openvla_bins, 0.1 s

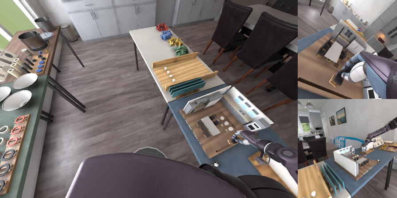R 502 228 571, -1 47 88, -20 -86 46, 2, tips 13 32 104, 20 46 105, 5 45 105, -8 34 52, -18 33 46. Base. Head 10 58. Camera 733, 0 -53 -85

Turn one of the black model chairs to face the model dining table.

128 125 123 128 128 128 0 128 128 128 128 128 128 128 128 128 128 128 127 128 129 126 128 128 128 128 128
